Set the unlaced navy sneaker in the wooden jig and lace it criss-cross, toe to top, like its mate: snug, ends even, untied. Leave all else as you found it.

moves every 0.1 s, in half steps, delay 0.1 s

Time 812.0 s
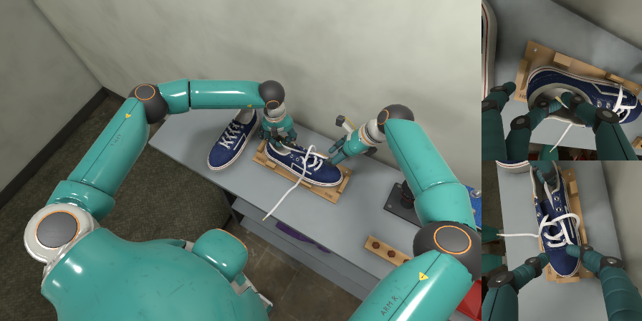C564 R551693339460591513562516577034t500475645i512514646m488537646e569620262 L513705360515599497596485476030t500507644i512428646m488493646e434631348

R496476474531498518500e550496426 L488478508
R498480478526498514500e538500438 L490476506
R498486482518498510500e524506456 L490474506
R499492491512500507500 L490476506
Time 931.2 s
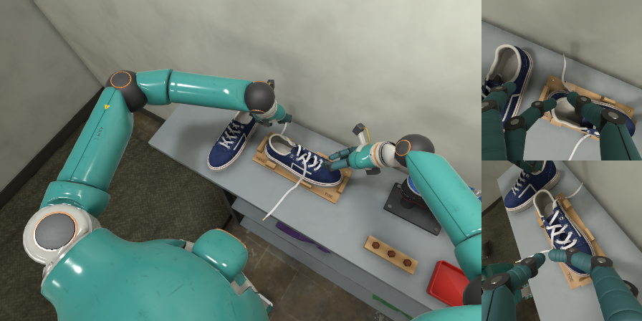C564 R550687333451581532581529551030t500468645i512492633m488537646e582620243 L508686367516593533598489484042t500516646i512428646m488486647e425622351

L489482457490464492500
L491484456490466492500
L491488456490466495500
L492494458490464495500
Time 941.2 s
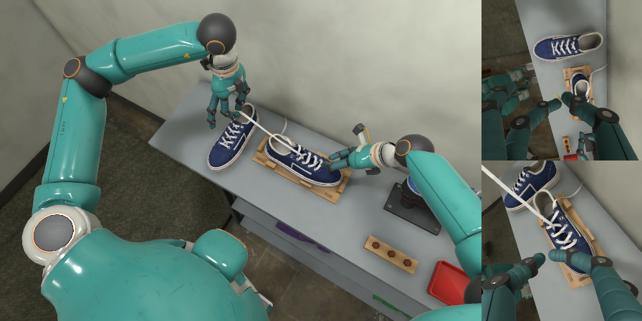C564 R550687333451581532581529551030t500468645i512492633m488537646e582619243 L482651357503600501571498571031t500508645i512428646m488493646e408610351

L497496499
hold
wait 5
L498500501
L496496500
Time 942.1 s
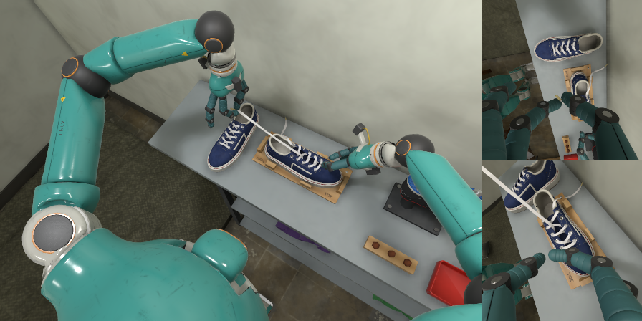C564 R550687333451581532581529551030t500468645i512492633m488537646e582619243 L482650357503600501571498571031t500508645i512428646m488493646e408610351

L494492502
L494490502
L494494502
L494496502
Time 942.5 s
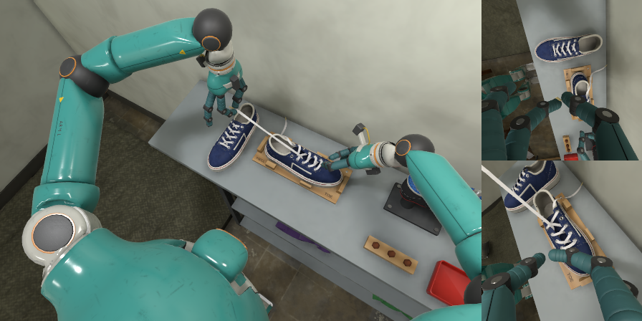C564 R550687333451581532581529551030t500468645i512492633m488537646e582619243 L481648357503600501571498571031t500508645i512428646m488493646e407609351

hold
hold
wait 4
L496508500
R498498501 L490518504499500498500
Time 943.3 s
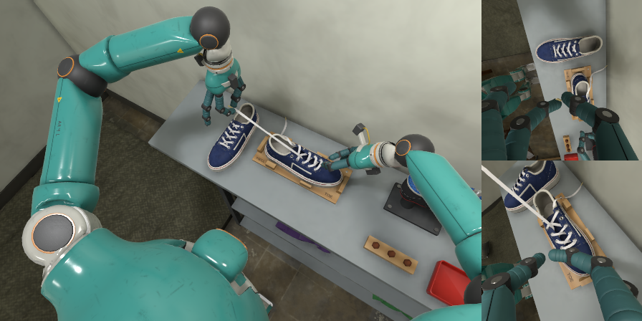C564 R550687333451581532581529551030t500468645i512492633m488537646e582619243 L480648357503600501571498571031t500508645i512428646m488493646e406609351

R489494505503498501500 L483534506
R478488510504496502500 L475548509498500497500
R459480517508492505500 L469560510498502497500
R441474526512488507500 L466564510497502495500
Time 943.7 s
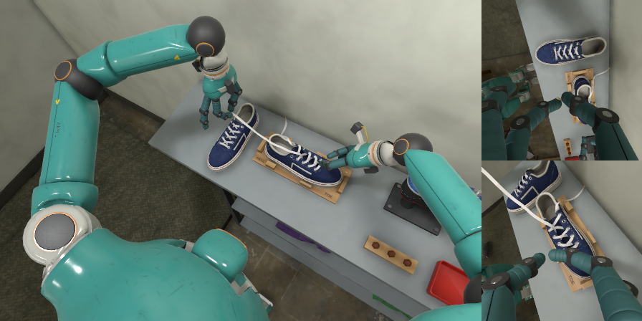C564 R547685334449580533580529553030t500468645i512492633m488537646e581619245 L476657358504600499571497571031t500508645i512428646m488493646e399614351

R426474533515486509500 L466566510
R418478535516484511500 L466566510498500497500
R412486537519482511500e480524536 L466566510497502495500
R409494539522484512500e477528538 L465566513
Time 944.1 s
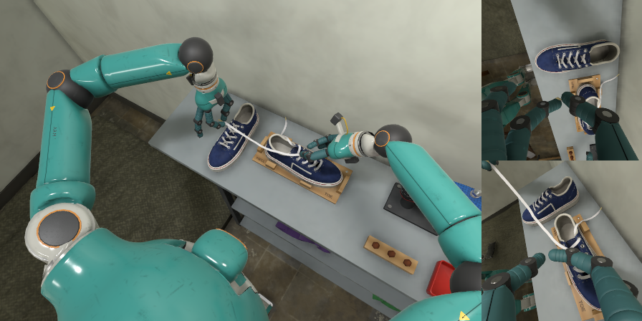C564 R530680342440572535571527565030t500468645i512492633m488537646e578623251 L468671360507600498571497570031t500508645i512428646m488493646e390621350

R409500539522484512500 L469560510498500497500
R409504536521484510500 L472552508498500497500
R412518530521486510500 L480540506
R417530522521486510500 L488526503499500498500
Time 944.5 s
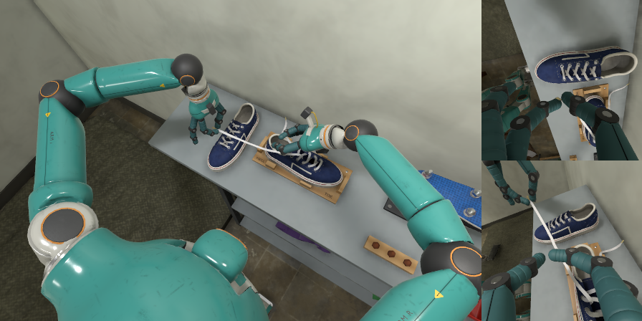C564 R510680350431562537560521577030t500468645i512492633m488537646e571632259 L462684362509599496572496570031t500508645i512428646m488493646e383625348

R425538512521488510500 L494512502
R435540506517490508500e474554512
R453534501513494506500e479540508
R472522501509496504500
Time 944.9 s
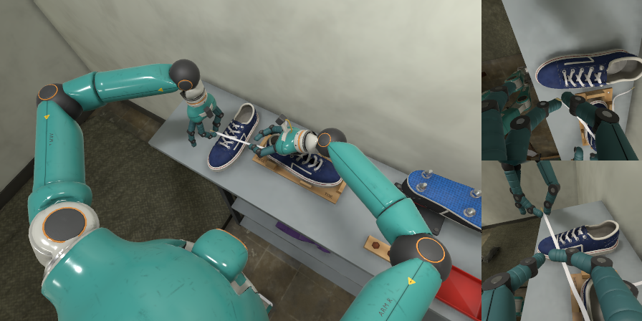C564 R495688352424552539552514584030t500468645i512492633m488537646e566643263 L461686363510599496572496570031t500508645i512428646m488493646e382626348

R488512500
hold
R500502500
hold
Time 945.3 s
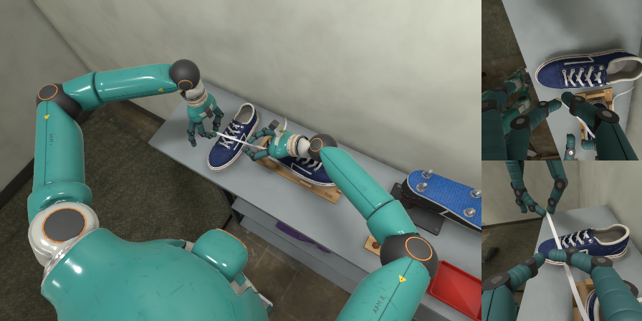C564 R492691353423550539551512585030t500468645i512492633m488537646e565645263 L461686363510599496572496570031t500508645i512428646m488493646e382626348

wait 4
R499506506499502498500
R496514509497502495500
R494524516496502493500
R493528519497504492500
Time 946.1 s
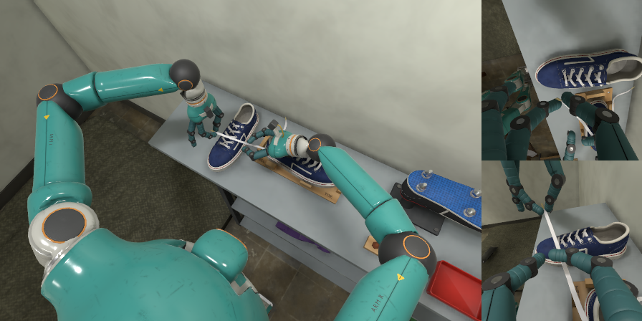C564 R492693354424552539552512585030t500468645i512492633m488537646e563645265 L461686363510599496572496570031t500508645i512428646m488493646e383626348

R495528518
R498522515
R500516512
R500510507
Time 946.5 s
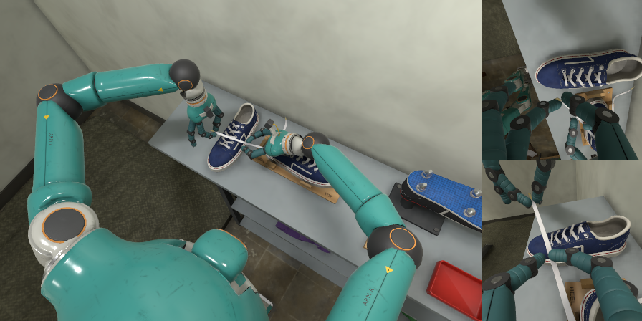C564 R491698358426554540554511584030t500468645i512492633m488537646e559648267 L461686363510599496572496570031t500508645i512428646m488493646e383626348

R500506504
hold
hold
hold
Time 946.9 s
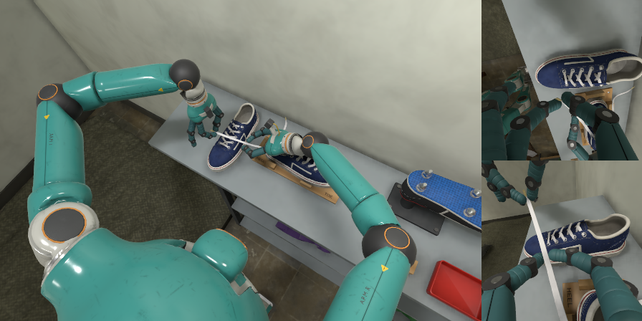C564 R491699358426554540554511584030t500468645i512492633m488537646e558648268 L461686363510599496572496570031t500508645i512428646m488493646e383626348

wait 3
Rt500504501
hold
Rt500504501
Rt500505500
Rt500506500
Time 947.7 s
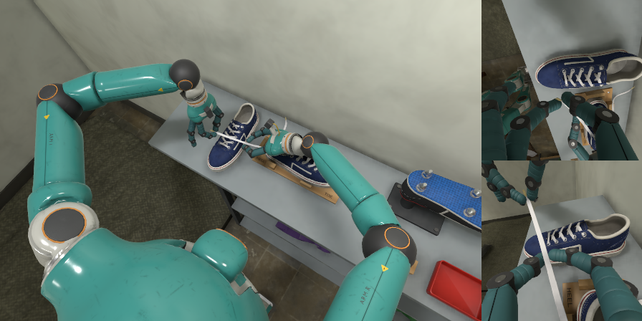C564 R491699358426554540554511584025t500472646i512492633m488537646e558648268 L461686363510599496572496570031t500508645i512428646m488493646e383626348

Rt500506500
Rt500506500
Rt500506499
Rt500506499
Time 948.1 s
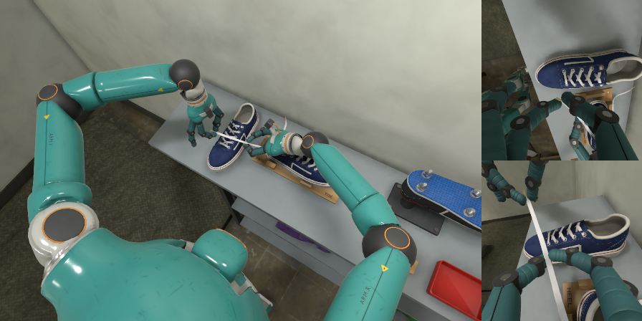C564 R491699358426554540554511584019t500479646i512492633m488537646e558648268 L461686363510599496572496570031t500508645i512428646m488493646e383626348

hold
hold
hold
Lt500504501m500496501
hold
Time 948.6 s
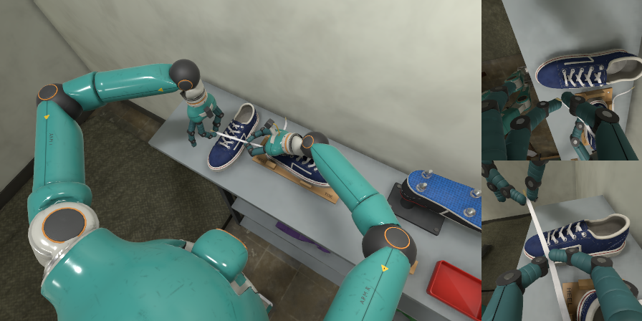C564 R491699358426554540554511584015t500483646i512492633m488537646e558648268 L461686363510599496572496570031t500508645i512428646m488493646e383626348

Lt500504500
hold
hold
Lm500499500
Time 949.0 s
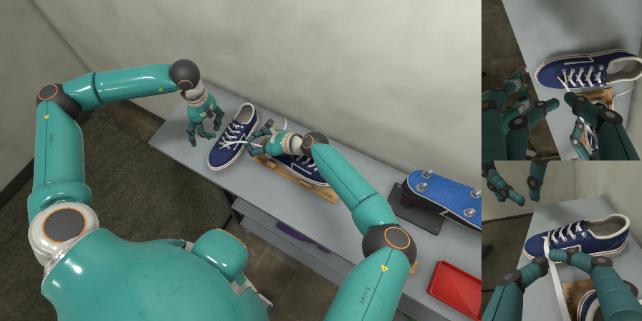C564 R491699358426554540554511584015t500483646i512492633m488537646e558648268 L461686363510599496572496570036t500512645i512428646m488489647e383626348

hold
hold
hold
R502490499499500498500 L498496501
R507480496500498496500 L497494502
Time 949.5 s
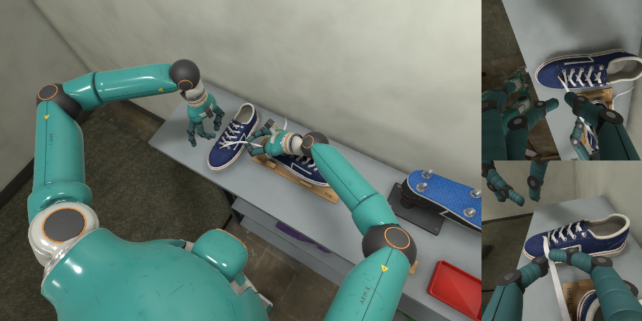C564 R491699358427555540554511584015t500483646i512492633m488537646e558648268 L461686363510599496572496570037t500512645i512428646m488489647e382625348

R512464492500498493500 L494490506
R515452490499498491500e523444499 L492488505
R520434487500496488500 L492484505
R525424484498496485500 L492486505
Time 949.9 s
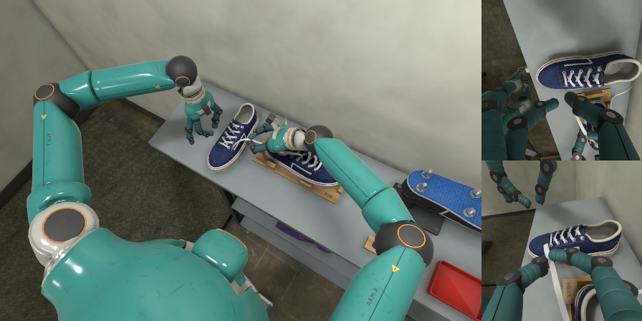C564 R494688356430560539553508585015t500483646i512492633m488537646e563637267 L459683364510599496572496570037t500512645i512428646m488489647e381624347

R538420485498496482500 L492486505
R549426488498494482500 L493488504
R562438494499494484500 L495492503
R571448500498494485500e510454486 L498494501
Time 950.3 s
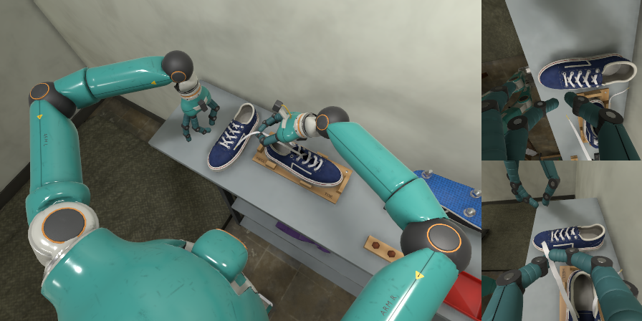C564 R505673354437569536551502586015t500483646i512492633m488537646e568622264 L457680365510599496572496570037t500512645i512428646m488489647e380623347

R584462506498496485500e506464491 L500496500
R594470509498496485500e503478493 L500496500
R595480511499494487500e501488497 L503498501
R592482510500496488500 L506496501500498500500
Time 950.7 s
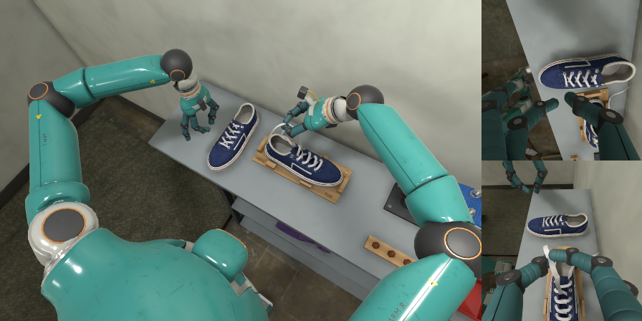C564 R524666355443575533548498588015t500483646i512492633m488537646e569617263 L458680365510599496572496570037t500512645i512428646m488489647e380622347

R581486508498496489500 L514500503499494498500
R568484506499498491500 L525500506499490498500
R552486503500498493500 L540506507498484497500
R539488499498498494500 L554510511497478495500
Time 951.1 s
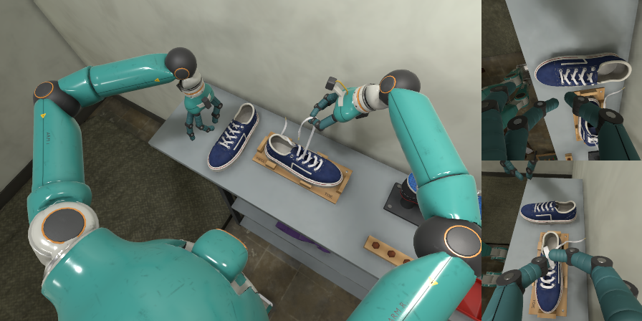C564 R540663356447579531546495589015t500483646i512492633m488537646e568616263 L463680366512599495566496575037t500512645i512428646m488489647e384624348

R528488496 L568514514497472492500
R519492497 L577514517497468492500
R517498496500498496500 L583516516495466492500
R512508497498496489500 L586516516495464492500
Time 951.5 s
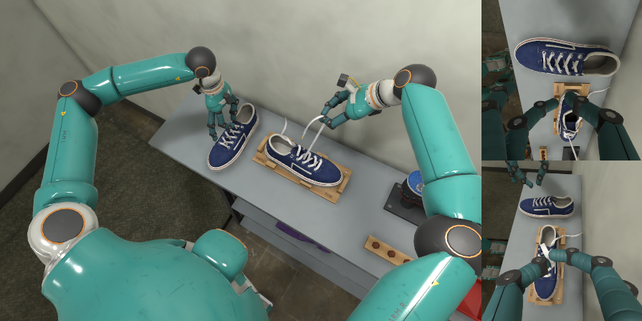C564 R545661355449581530544495589015t500483646i512492633m488537646e568615264 L479683369518598495547495588037t500512645i512428646m488489647e397628351

R509518499499496487500 L587518518495464492500
R506528501498496485500 L587518518494464490500
R504536502498494485500 L586520516492464491500
R501538502496494486500e487502513 L582522517492466491500
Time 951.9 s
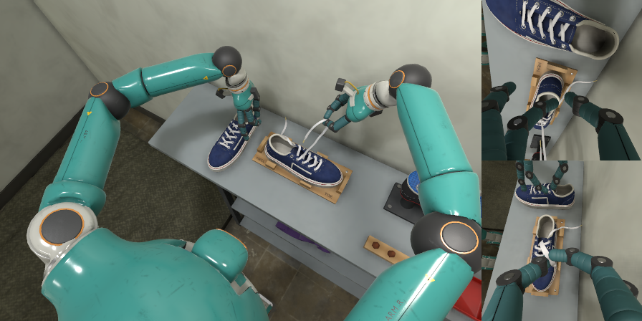C564 R546667355457586527540492591015t500483646i512492633m488537646e566615265 L498687373526597496521499598037t500512645i512428646m488489647e413633352

R503538501497496488500e489502509 L571526514495472492500
R499532503499498491500 L560530512496476493500
R500524500500498496500 L546530509497482495500
R500516500 L532530506498486497500
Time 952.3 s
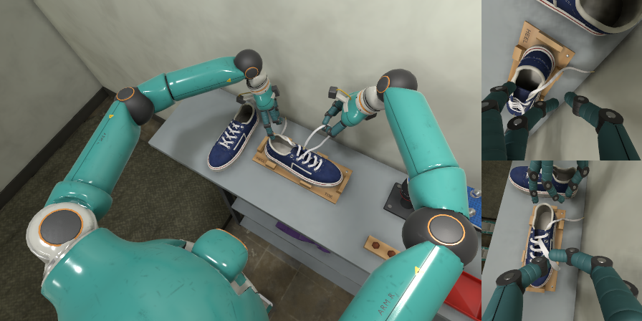C564 R547674355462589525538491592015t500483646i512492633m488537646e564616267 L512693376531595497503502600037t500512645i512428646m488489647e425637350

R500508500 L517524504
R500504500 L508518502499496498500
L503510501
L500504500
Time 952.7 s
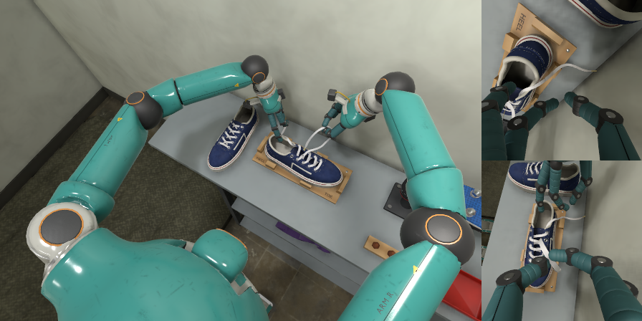C564 R547675355462589524538491592015t500483646i512492633m488537646e564617267 L514697376532595497499503600037t500512645i512428646m488489647e427639349

hold
hold
hold
hold
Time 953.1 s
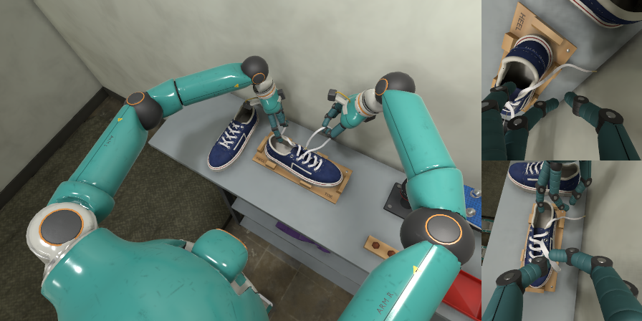C564 R547675355462589524538491592015t500483646i512492633m488537646e564617267 L514697377532595497499503600037t500512645i512428646m488489647e427639349

hold
hold
hold
hold
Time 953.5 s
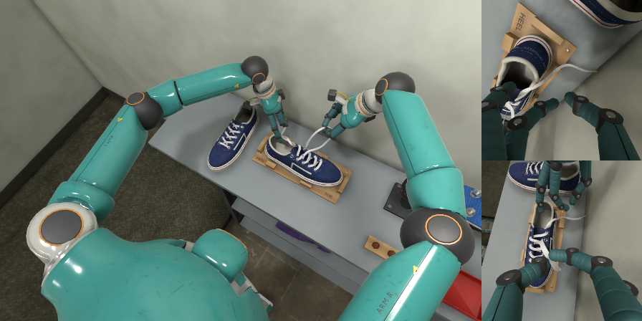C564 R547675355462589524538491592015t500483646i512492633m488537646e564617267 L514697376532595497499503600037t500512645i512428646m488489647e427639349

hold
hold
hold
hold
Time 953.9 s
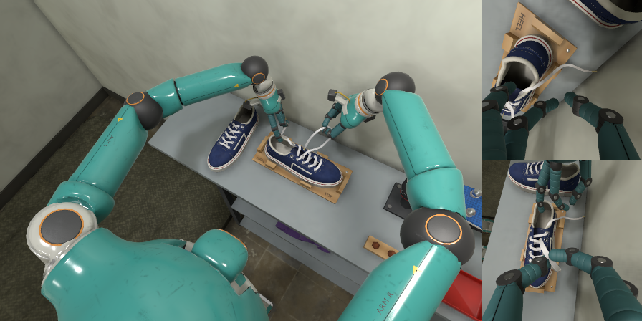C564 R547675355462589524538491592015t500483646i512492633m488537646e564617267 L514697376532595497499503600037t500512645i512428646m488489647e427639349

hold
hold
hold
hold
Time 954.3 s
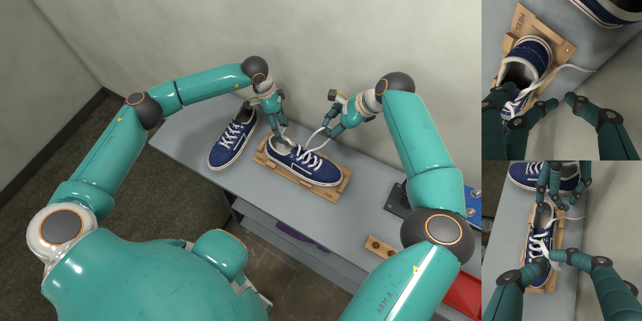C564 R547675355462589524538491592015t500483646i512492633m488537646e564617267 L514697377532595497499503600037t500512645i512428646m488489647e427639349

hold
hold
hold
hold
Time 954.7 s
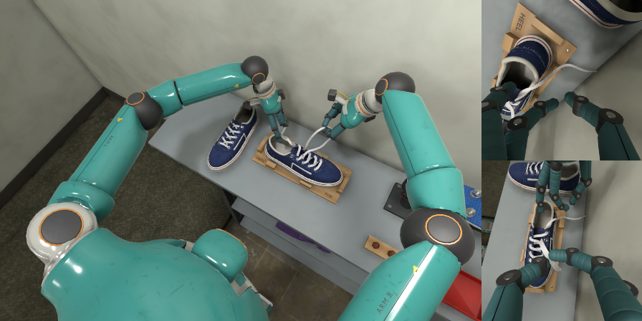C564 R547675355462589524538491592015t500483646i512492633m488537646e564617267 L514697377532595497499503600037t500512645i512428646m488489647e427639349

hold
hold
R498502501
hold
R499502503
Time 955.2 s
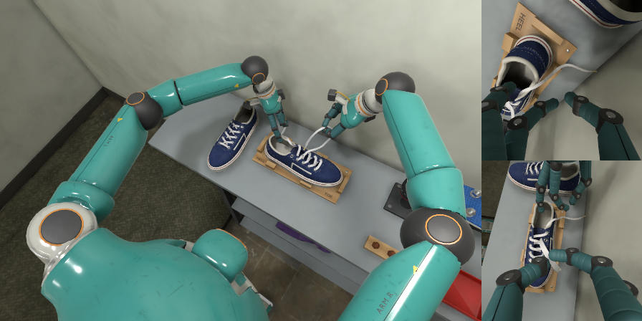C564 R546675355462589524538491592015t500483646i512492633m488537646e564617267 L514697376532595497499503600037t500512645i512428646m488489647e427639349

hold
R499502503
R502504503
R502504503
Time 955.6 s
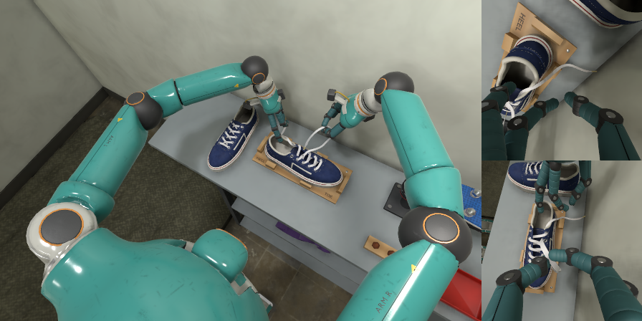C564 R546676356462589524538491592015t500483646i512492633m488537646e564618268 L514697376532595497499503600037t500512645i512428646m488489647e427639349

R500504504
hold
R499502503
R500502504
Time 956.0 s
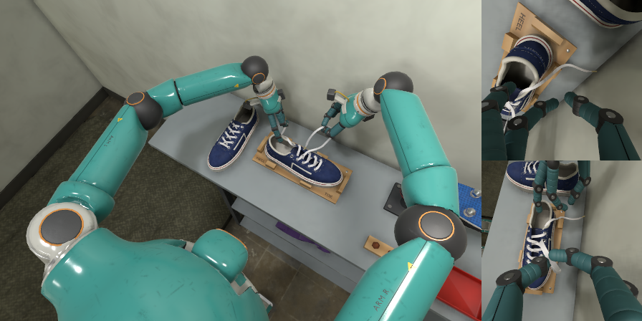C564 R547676357462589524538491592015t500483646i512492633m488537646e563618269 L514697376532595497499503600037t500512645i512428646m488489647e427639349

R500504504
R499504503
R500502504
R502502503
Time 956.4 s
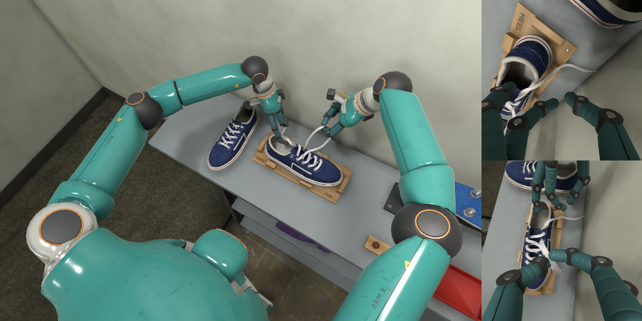C564 R547677357462589524538491592015t500483646i512492633m488537646e562619270 L514697377532595497499503600037t500512645i512428646m488489647e427639349

R499504503
R499504503
hold
R501500502
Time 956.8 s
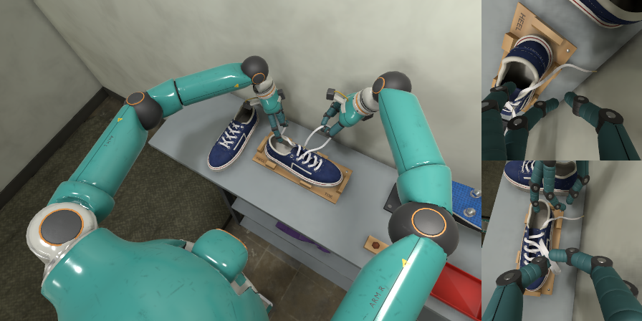C564 R547678358462589524538491592015t500483646i512492633m488537646e561620270 L514697376532595497499503600037t500512645i512428646m488489647e427639349

hold
R499502503
hold
R500500500
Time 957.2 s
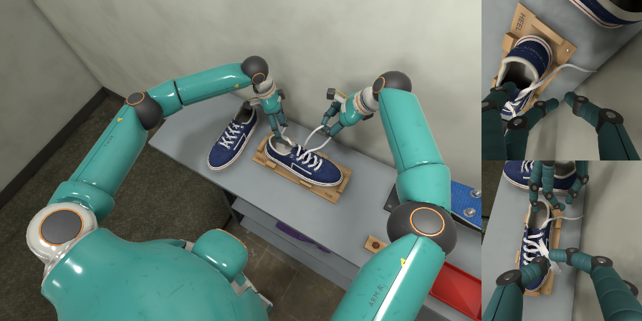C564 R547678358462589524538491592015t500483646i512492633m488537646e561620271 L514697376532595497499503600037t500512645i512428646m488489647e427639349

hold
hold
hold
hold
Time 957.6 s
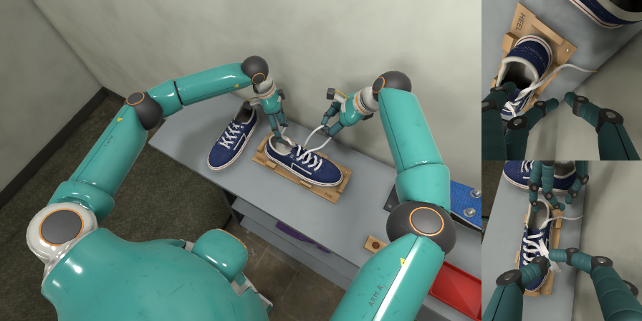C564 R547678358462589524538491592015t500483646i512492633m488537646e561620271 L514697376532595497499503600037t500512645i512428646m488489647e427639349

hold
hold
hold
hold
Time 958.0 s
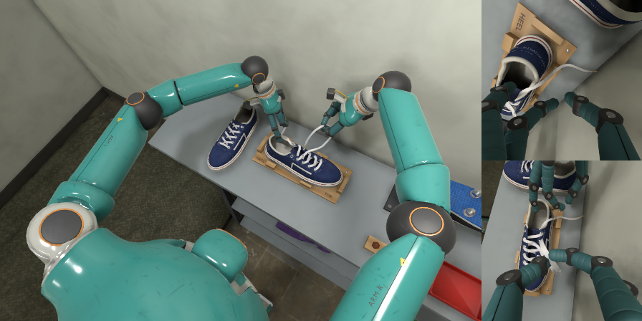C564 R547678358462589524538491592015t500483646i512492633m488537646e561620271 L514697376532595497499503600037t500512645i512428646m488489647e427639349

hold
hold
hold
hold
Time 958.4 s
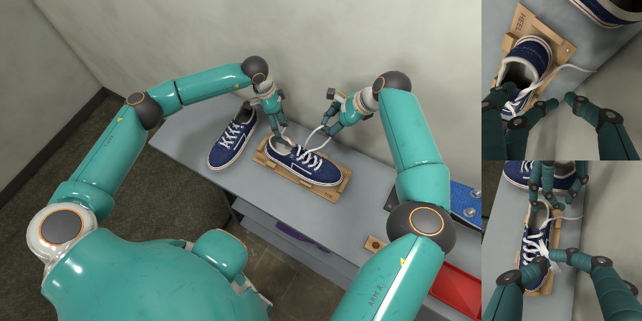C564 R547678358462589524538491592015t500483646i512492633m488537646e561620271 L514697376532595497499503600037t500512645i512428646m488489647e427639349

hold
R501502502
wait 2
R501502502
hold
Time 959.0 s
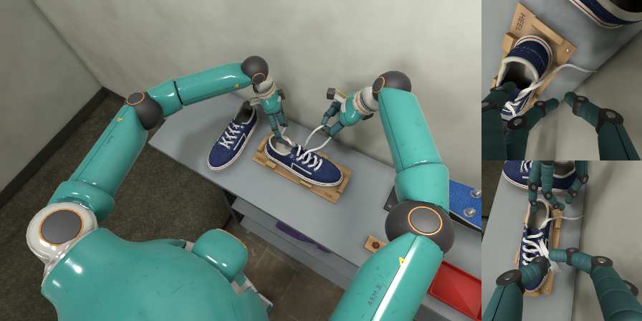C564 R547678359462589524538491592015t500483646i512492633m488537646e560620271 L514697377532595497499503600037t500512645i512428646m488489647e427639349

hold
hold
R501502502
hold
hold
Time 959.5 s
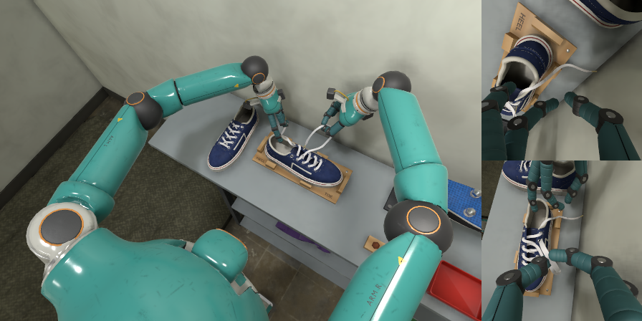C564 R547679359462589524538491592015t500483646i512492633m488537646e560621271 L514697376532595497499503600037t500512645i512428646m488489647e427639349

hold
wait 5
R501502497
hold
hold
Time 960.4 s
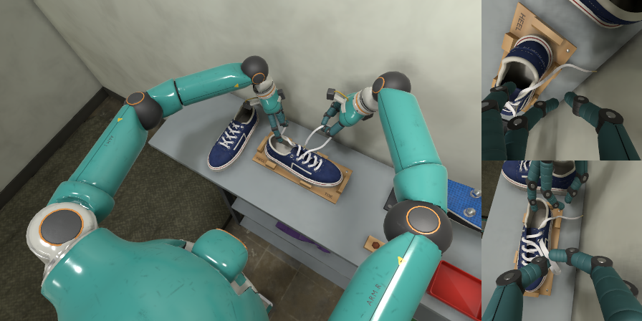C564 R547679359462589524538491592015t500483646i512492633m488537646e560621271 L514697377532595497499503600037t500512645i512428646m488489647e427639349

hold
R499502498
hold
R501504497
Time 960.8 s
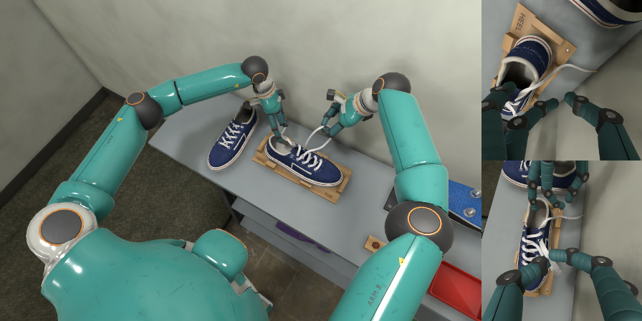C564 R547679358462589524538491592015t500483646i512492633m488537646e561621271 L514697377532595497499503600037t500512645i512428646m488489647e427639349

R499504498
R499506498
R500506500
R500506500
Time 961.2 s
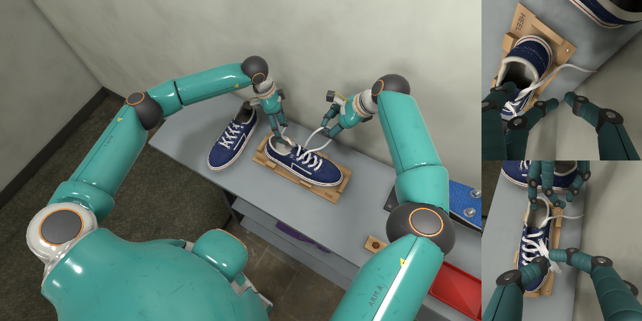C564 R547680358462589524538491592015t500483646i512492633m488537646e561621270 L514697376532595497499503600037t500512645i512428646m488489647e427639349

R499506498
R499504498
hold
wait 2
R500504500
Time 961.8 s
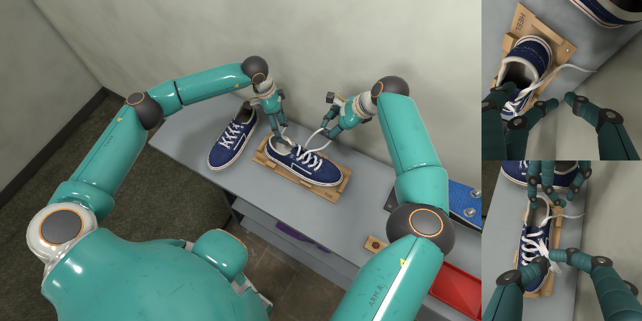C564 R547681358462589524538491592015t500483646i512492633m488537646e561622270 L514697377532595497499503600037t500512645i512428646m488489647e427639349

R499506498
R501510497501502497500
R504510495500506493500 L500500500500502500500
R509508492499512487500 L501500494503508501500
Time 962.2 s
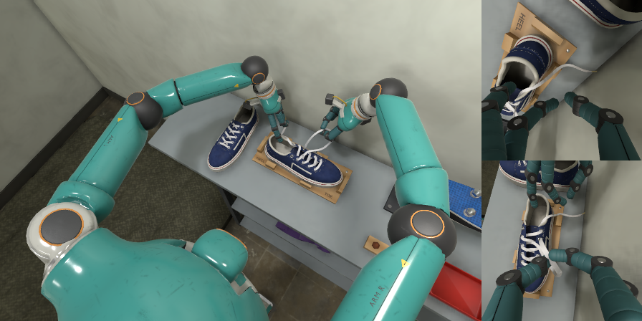C564 R547683357465590525539490591015t500483646i512492633m488537646e562622269 L514697377532595497500503600037t500512645i512428646m488489647e427639349

R516504488499518479500 L502498489503514501500
R518506484499520477500e515458483 L502498485506522501500
R519508485499518477500 L504498481506530501500
R521514489499514484500 L505498478507534503500
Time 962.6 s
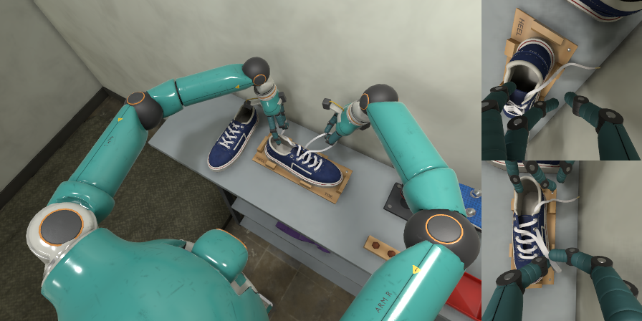C564 R551685355483594528549483586015t500483646i512492633m488537646e565614266 L515697373531595495516500599037t500512645i512428646m488489647e428639349

R522520493497510492500 L505498478507534503500
R523524495 L505498478507534503500
R521524496500504500500 L504496476507534503500
R521524496501504502500 L504496476507534503500
